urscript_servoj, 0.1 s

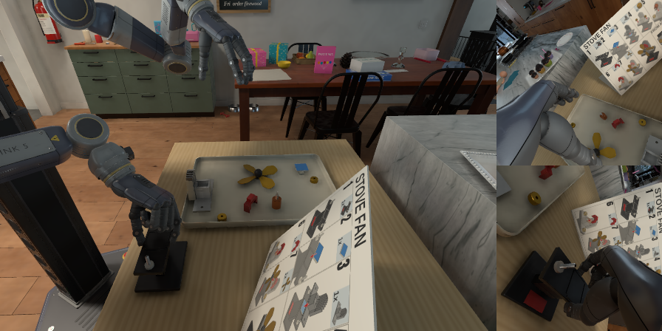R joints 19 50 -98 93 4 -81 46, 481 -27 91, 22 -42 -88, 88 47 0, 28, tips 16 17 124, 18 77 126, 6 44 69, -10 40 61, -21 39 55. L joints 62 63 -53 114 59 -93 24, 480 256 342, 6 -9 -99, -99 13 -8, 96, tips 15 12 123, 21 -106 124, 4 -106 125, -13 -107 122, -28 -104 102. Torso joints 662. Base. Camera 801 -249 497, -37 74 -56, 90 45 -1
servoj([0.3279, 0.8758, -1.7126, 1.6156, 0.0744, -1.4206, 0.8083]) # right
rq_move(180) # right
set_thumb([0.016, 0.017, 0.124]) # right
set_index([0.018, 0.077, 0.126]) # right
set_middle([0.006, 0.044, 0.069]) # right
set_ring([-0.010, 0.040, 0.061]) # right
set_little([-0.021, 0.039, 0.055]) # right
servoj([1.0853, 1.0918, -0.9297, 1.9894, 1.0262, -1.6186, 0.4150]) # left
rq_move(0) # left
set_thumb([0.015, 0.012, 0.123]) # left
set_index([0.021, -0.106, 0.124]) # left
set_middle([0.004, -0.106, 0.125]) # left
set_ring([-0.013, -0.107, 0.122]) # left
set_little([-0.028, -0.104, 0.102]) # left
set_torso([0.662])
set_base([0.000, 0.000, 0.0000])

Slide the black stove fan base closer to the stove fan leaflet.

servoj([0.3261, 0.8926, -1.6871, 1.6480, 0.0926, -1.4535, 0.7888]) # right
rq_move(219) # right
set_thumb([0.019, 0.060, 0.109]) # right
set_index([0.020, 0.034, 0.109]) # right
set_middle([0.006, 0.044, 0.066]) # right
set_ring([-0.010, 0.040, 0.058]) # right
set_little([-0.021, 0.039, 0.053]) # right
servoj([1.0866, 1.0910, -0.9297, 1.9912, 1.0262, -1.6188, 0.4149]) # left
